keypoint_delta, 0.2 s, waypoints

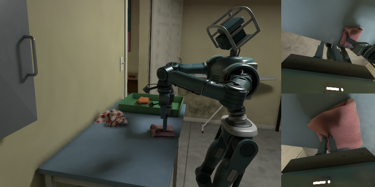R 146 526 1256, -2 97 -23, 8 23 97, 10. L 114 378 1082, 1 99 17, 8 -17 98, 26. Base. Camera 561, 0 25 97, 100 -2 0

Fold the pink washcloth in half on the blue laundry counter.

R499501499502503511501499503 L500500499
